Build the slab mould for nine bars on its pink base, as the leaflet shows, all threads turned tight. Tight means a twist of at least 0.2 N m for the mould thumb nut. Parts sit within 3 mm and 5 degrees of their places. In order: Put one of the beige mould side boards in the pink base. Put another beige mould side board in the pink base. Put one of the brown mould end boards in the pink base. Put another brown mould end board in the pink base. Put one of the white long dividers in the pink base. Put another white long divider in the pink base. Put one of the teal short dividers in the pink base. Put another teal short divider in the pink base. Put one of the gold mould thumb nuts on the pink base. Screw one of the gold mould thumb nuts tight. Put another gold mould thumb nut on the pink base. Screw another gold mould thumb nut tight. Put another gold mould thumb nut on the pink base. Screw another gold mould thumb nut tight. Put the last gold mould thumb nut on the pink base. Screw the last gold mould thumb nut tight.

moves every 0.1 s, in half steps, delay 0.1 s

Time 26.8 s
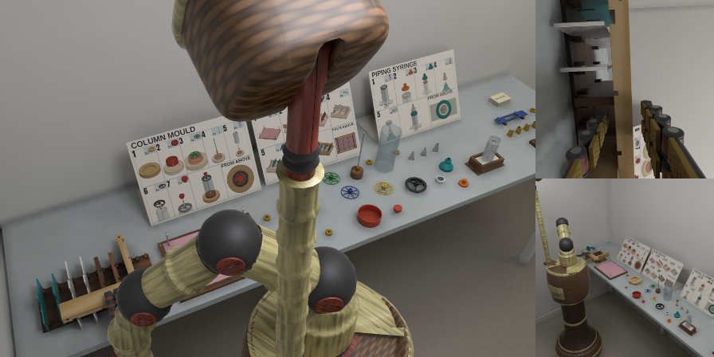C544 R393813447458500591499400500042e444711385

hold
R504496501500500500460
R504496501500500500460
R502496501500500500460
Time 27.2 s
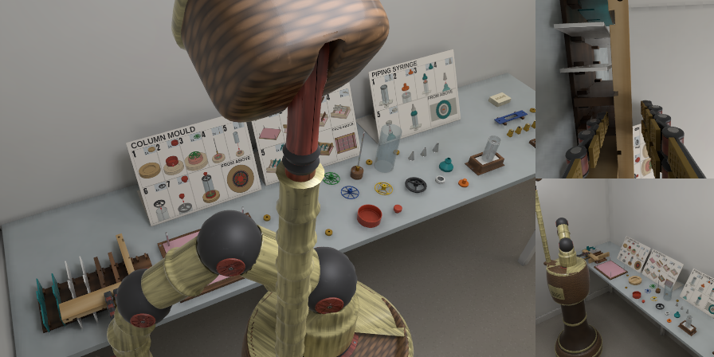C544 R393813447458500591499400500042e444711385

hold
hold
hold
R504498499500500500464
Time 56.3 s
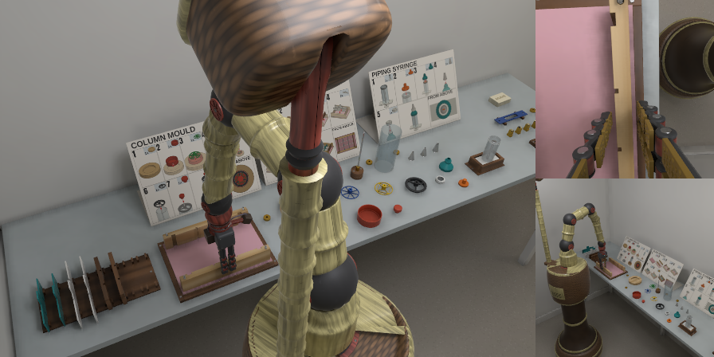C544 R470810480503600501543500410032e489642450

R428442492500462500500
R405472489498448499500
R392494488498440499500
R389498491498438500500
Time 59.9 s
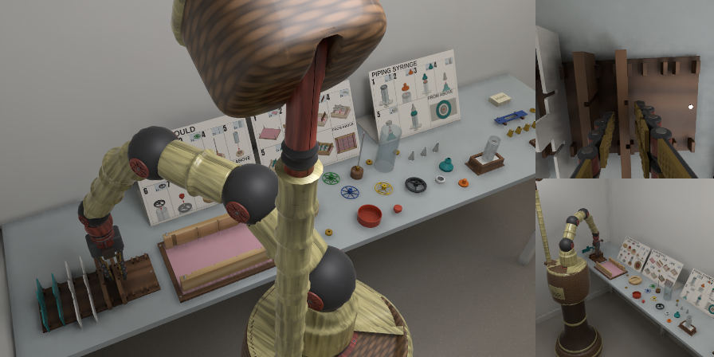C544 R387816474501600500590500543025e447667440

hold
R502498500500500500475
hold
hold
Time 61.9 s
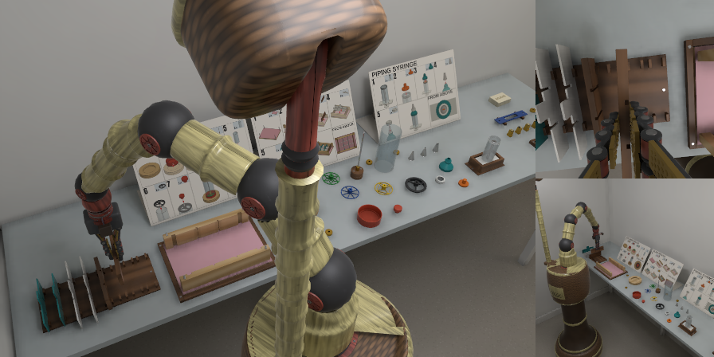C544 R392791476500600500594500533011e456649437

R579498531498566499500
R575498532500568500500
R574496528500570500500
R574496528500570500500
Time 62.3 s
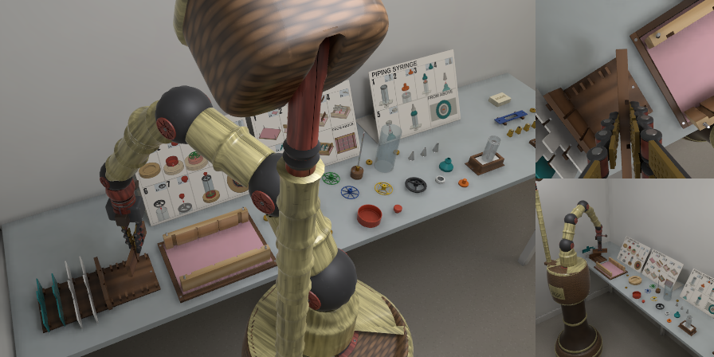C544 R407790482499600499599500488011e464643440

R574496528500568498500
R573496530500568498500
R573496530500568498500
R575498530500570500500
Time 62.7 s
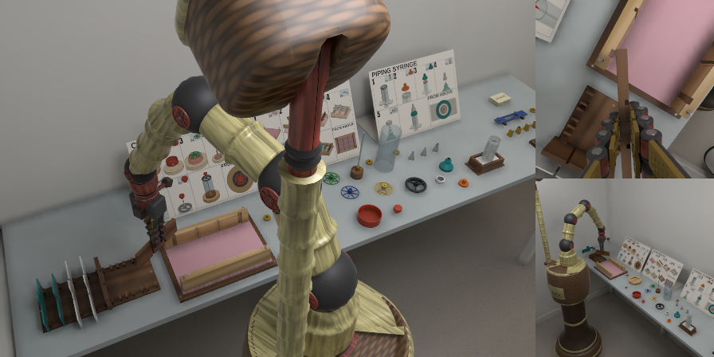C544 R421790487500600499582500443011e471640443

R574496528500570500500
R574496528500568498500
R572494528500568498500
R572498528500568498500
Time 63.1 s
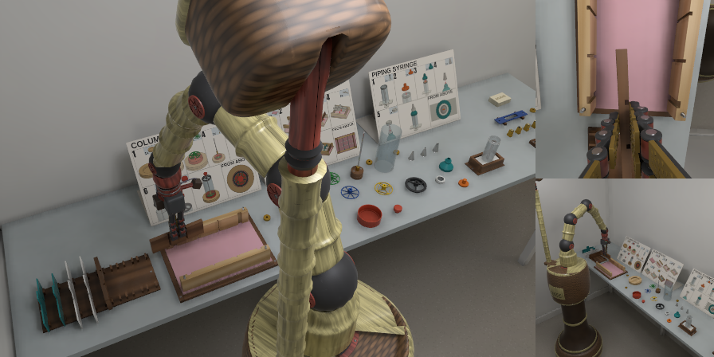C544 R436790493499600499546500411011e479637447

R572498528500568500500
R572496528500568500500
R574496528500570498500
R574496528500570498500
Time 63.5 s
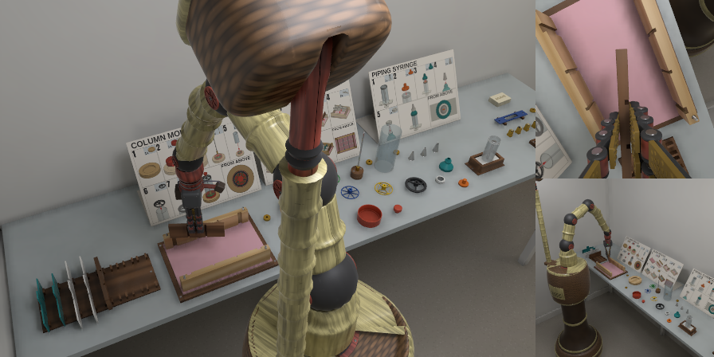C544 R450790499499600499499499400011e487635450

R572496528500568498500
R572496526500568498500
R572498526501568498500
R572498526501568498500
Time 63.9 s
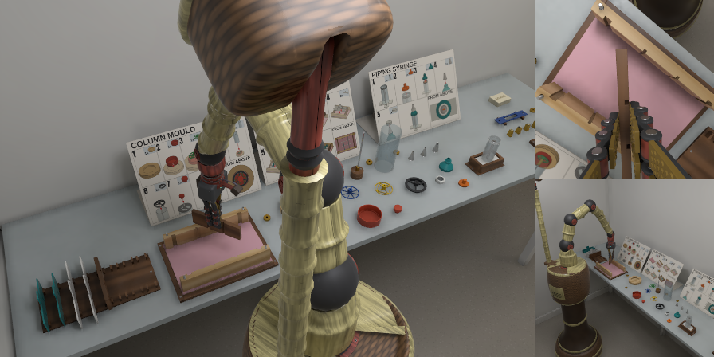C544 R464790505499600499453499412011e494634453

R572496526500568498500
R572498528500568500500
R574508528502558500500
R571520524501546498500
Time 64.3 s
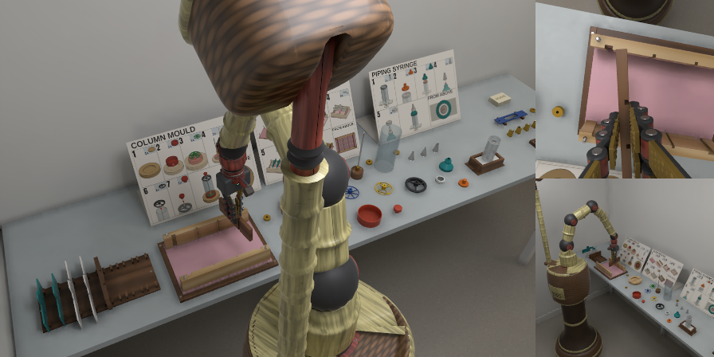C544 R479790511499600499418499443011e502633457

R547532516500528498500
R520538506
R502528500
hold
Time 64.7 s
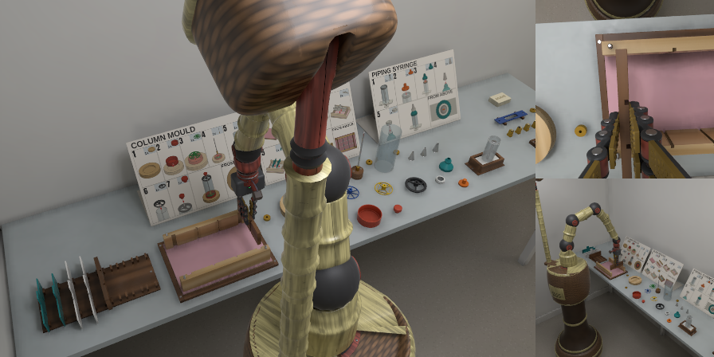C544 R487797514500600499409499458011e506638462

hold
hold
hold
hold
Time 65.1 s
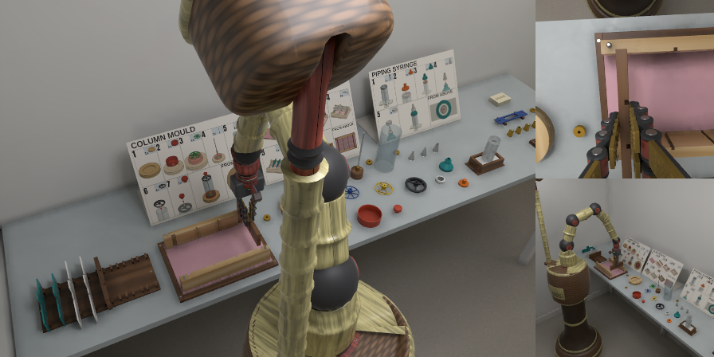C544 R487798514500600500409500458011e506639463

hold
R499496494
hold
hold
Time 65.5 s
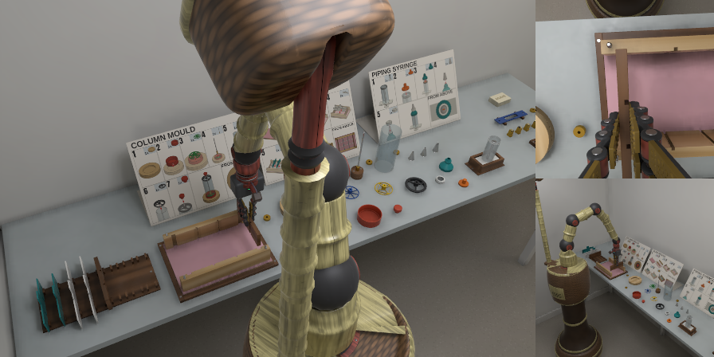C544 R487798514500600499409500458011e505639463

hold
hold
R503498495
R503500493
R503502493500500502500
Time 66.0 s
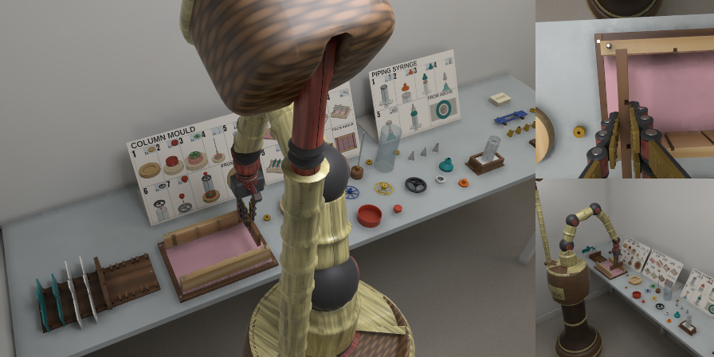C544 R487798514500600499409500458011e505639463

R501502496
R501504496
R501504496
R499502496
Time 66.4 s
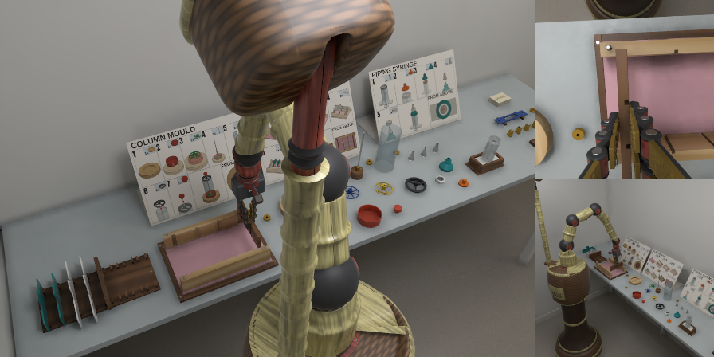C544 R487799513499600499409499458011e506639463

R500502498
R500502498
R501504498
hold
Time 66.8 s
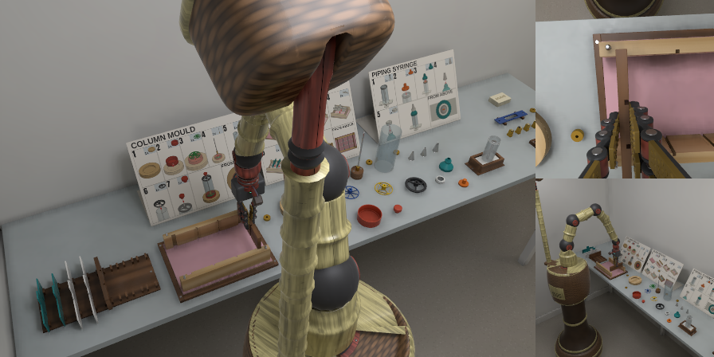C544 R487801513499600499409499457011e505640464

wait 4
R501496496
hold
R501496496
hold
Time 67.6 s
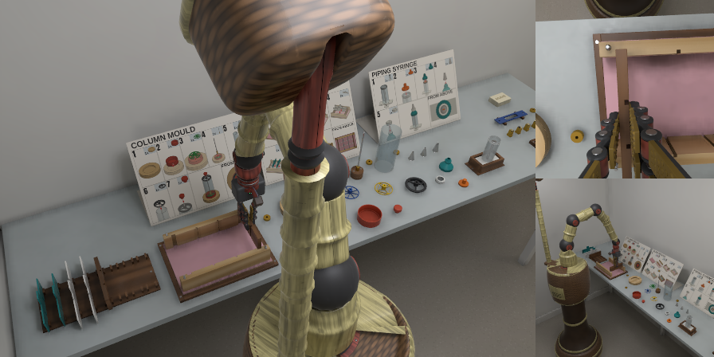C544 R487801513499600499409499457011e505640464

hold
R499512496
R499530496
R501546496
R501546498
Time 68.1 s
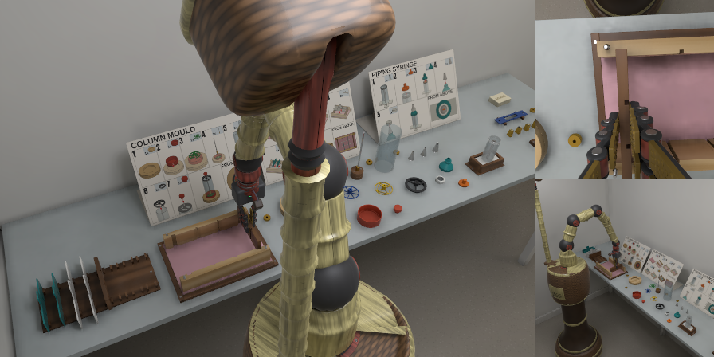C544 R487805513499600499410499457011e505643466

R501540498
R501530498
R500516498
hold
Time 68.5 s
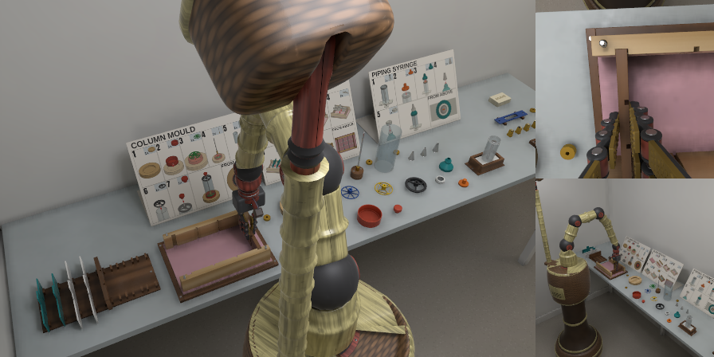C544 R487814513499600499409499457011e503649470

R499498496
hold
hold
R501498496500500500514
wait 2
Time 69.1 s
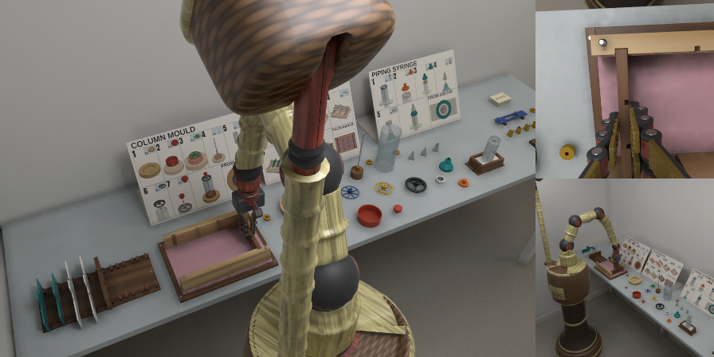C544 R487814513499600499410499457011e503650470

hold
hold
hold
hold
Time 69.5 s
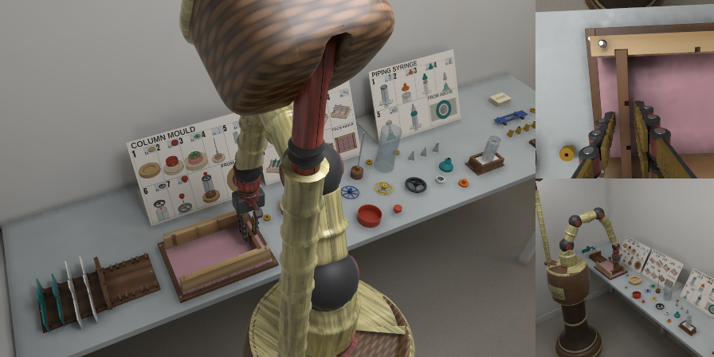C544 R487814513499600499410499457025e503650470

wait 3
R500474498
R497448497
R477422491
R453418476
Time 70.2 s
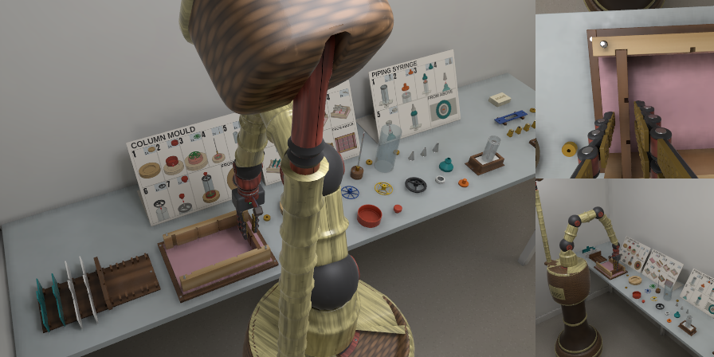C544 R487810513499600499410499457025e504646468

R415442462
R388474452
R372498446
R371500448500500500500
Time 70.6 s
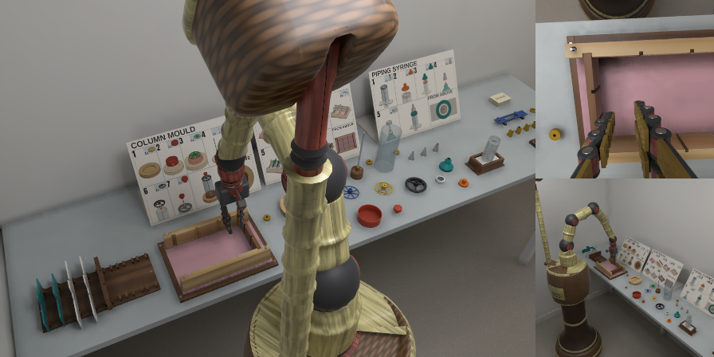C544 R473798506500600500409500457025e497639459

R372498446
R372496444
R372496444
R372498444
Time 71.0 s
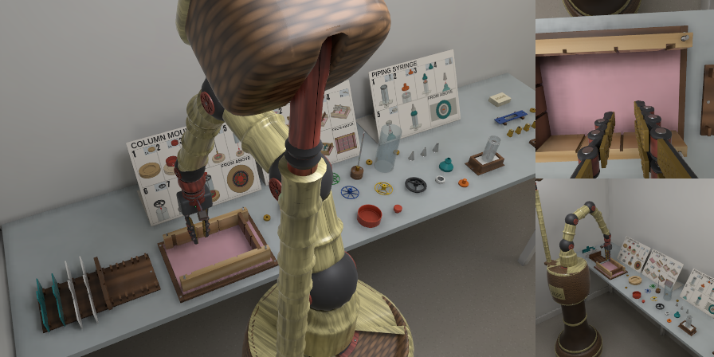C544 R447799497501600500409501458025e482641452

R372498446
R372498446
R372498446
R372498446
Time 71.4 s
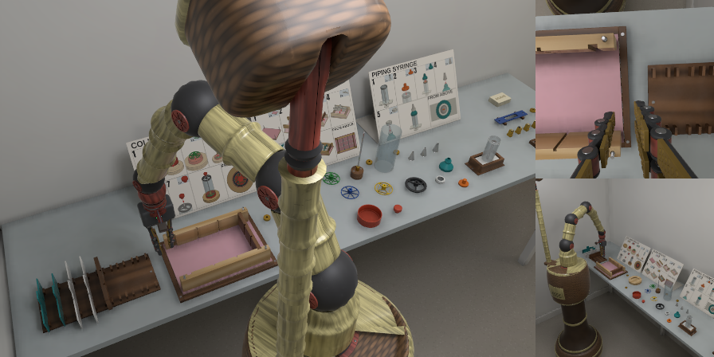C544 R421799486501600500409501458025e469644445

R373498448
R375498447500500500500
R379498448
R388504452
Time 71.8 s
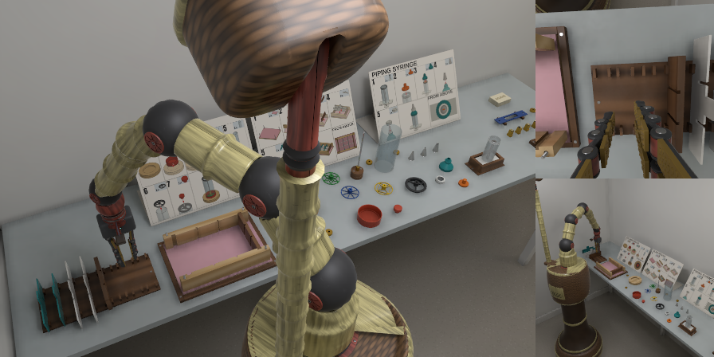C544 R395799476501600500409501458025e455651438

R422522467
R457536481
R486528493
R498508499
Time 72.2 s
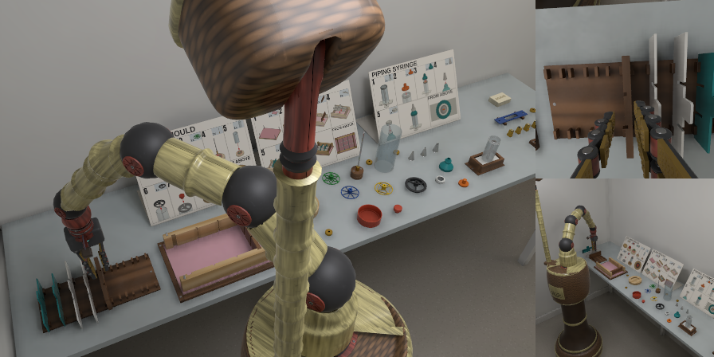C544 R378803468502600501409502458025e446660434

hold
hold
hold
hold
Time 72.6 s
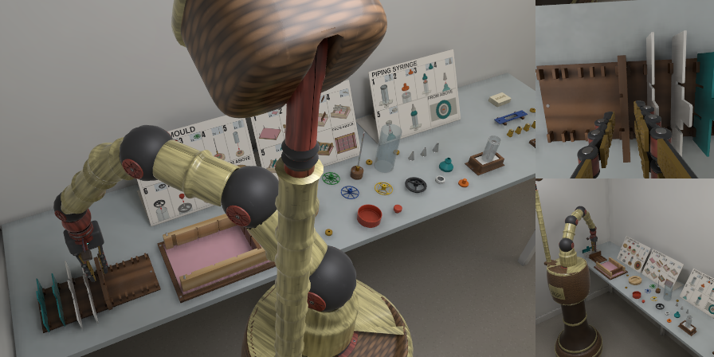C544 R377804468501600500409501458025e445661434

hold
R503498503
hold
R505496503
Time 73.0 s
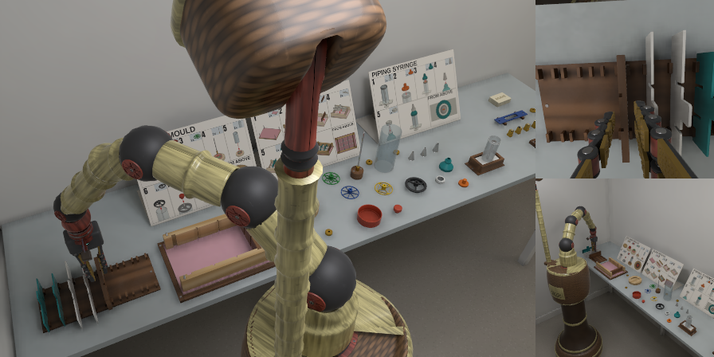C544 R377805468501600500409501458025e445662434

hold
hold
hold
R502522501
R501544504
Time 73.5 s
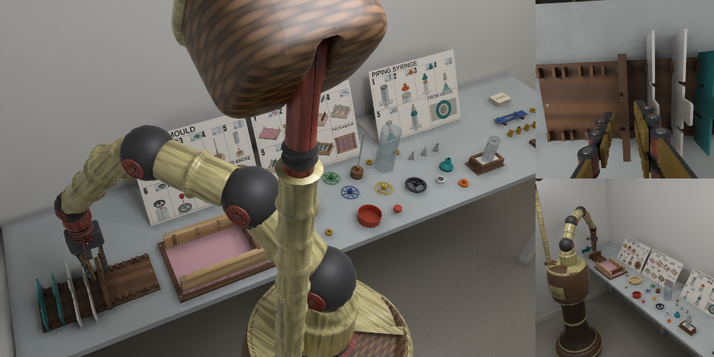C544 R377805469501600500409501458025e445662434

R505560503
R501550504
R504530499
R504508499
